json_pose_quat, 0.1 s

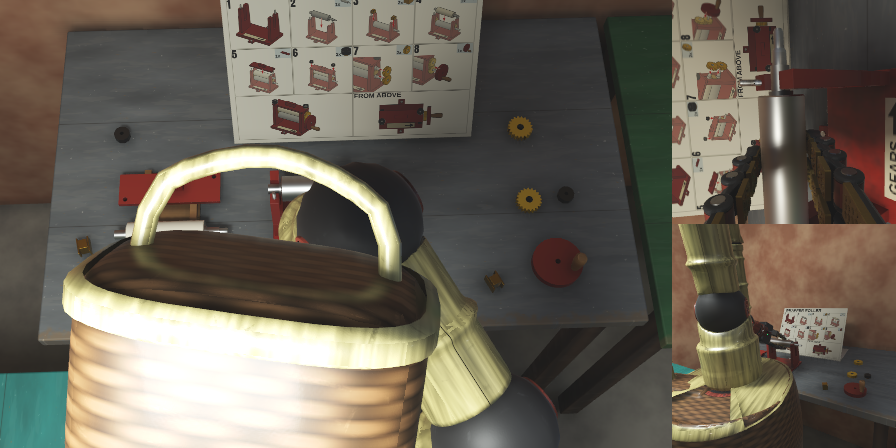R 480 26 132, 78 -26 -57, -56 13 -82, 39. Base. Camera -95 162 1414, 37 -10 -92, -25 -97 0
{"arm": {"position": [0.480, 0.026, 0.132], "rotation": [0.258, -0.539, 0.705, -0.382], "gripper": 0.039}, "base": [0.000, 0.000, 0.000]}

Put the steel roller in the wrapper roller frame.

{"arm": {"position": [0.480, 0.027, 0.128], "rotation": [0.260, -0.538, 0.704, -0.383], "gripper": 0.028}}
